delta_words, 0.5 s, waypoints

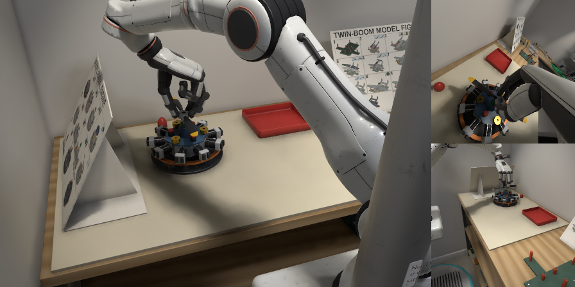R -99 473 963, -1 100 -2, 92 2 38, 20, tips 22 46 176, 34 87 178, 9 87 179, -14 61 80, -31 59 72. Base. Camera 628, -1 52 86, 100 2 0

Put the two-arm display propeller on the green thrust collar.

R down 14 tipaway 0 close 14t501519494i498492498m499490496r500500500l501500501 B500500500
